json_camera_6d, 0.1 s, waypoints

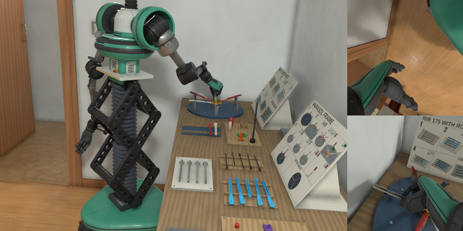R 265 -134 2208, 0 70 71, 99 9 -9, 0, tips 15 36 124, 16 56 126, 7 45 63, -10 43 56, -22 42 51. L -591 211 2172, -61 67 -42, 4 -51 -86, 96, tips 15 12 123, 21 -106 124, 4 -106 125, -13 -107 122, -28 -104 102. Base. Camera 1426, 4 -94 -33
{"right": {"position": [0.265, -0.134, 2.208], "rotation": [0.129, -0.707, 0.696, 0.992, 0.092, -0.090], "gripper": 0.000, "thumb": [0.015, 0.036, 0.124], "index": [0.016, 0.056, 0.126], "middle": [0.007, 0.045, 0.063], "ring": [-0.010, 0.043, 0.056], "little": [-0.022, 0.042, 0.051]}, "left": {"position": [-0.591, 0.211, 2.172], "rotation": [0.788, 0.547, -0.283, 0.041, -0.506, -0.862], "gripper": 0.096, "thumb": [0.015, 0.012, 0.123], "index": [0.021, -0.106, 0.124], "middle": [0.004, -0.106, 0.125], "ring": [-0.013, -0.107, 0.122], "little": [-0.028, -0.104, 0.102]}, "base": [0.000, 0.000, 0.000]}

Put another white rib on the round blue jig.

{"right": {"position": [0.265, -0.129, 2.209], "rotation": [0.128, -0.706, 0.697, 0.992, 0.091, -0.090], "gripper": 0.000, "thumb": [0.016, 0.044, 0.122], "index": [0.017, 0.048, 0.122], "middle": [0.007, 0.045, 0.063], "ring": [-0.010, 0.042, 0.056], "little": [-0.022, 0.042, 0.051]}, "left": {"position": [-0.591, 0.212, 2.172], "rotation": [0.788, 0.546, -0.283, 0.041, -0.506, -0.862], "gripper": 0.096, "thumb": [0.015, 0.012, 0.123], "index": [0.021, -0.106, 0.124], "middle": [0.004, -0.106, 0.125], "ring": [-0.013, -0.107, 0.122], "little": [-0.028, -0.104, 0.102]}, "base": [0.000, 0.000, 0.000]}
